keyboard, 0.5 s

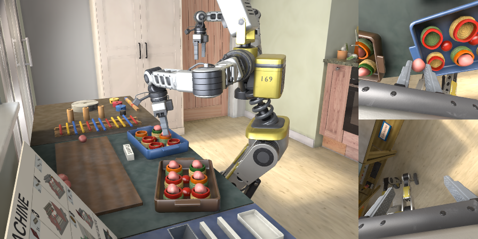R 112 191 1762, 0 100 0, 38 0 92, 110. L -58 395 1112, 17 99 -1, 3 0 100, 28. Base. Camera 502, -1 30 95, 100 2 0

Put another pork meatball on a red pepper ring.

L> d25 f44 w53 x1
